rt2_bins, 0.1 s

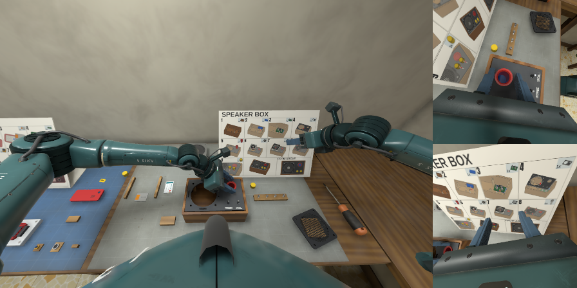R 508 -298 217, 67 20 -72, 26 -96 -2, 58. L 399 -53 97, 3 -65 -76, -100 -5 1, 42. Base. Head 0 43. Camera 111 0 570, 73 0 -68, 0 -100 0

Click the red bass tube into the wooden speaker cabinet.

0 128 128 128 128 128 128 120 128 128 130 128 128 128 137 128 128 128 128 128
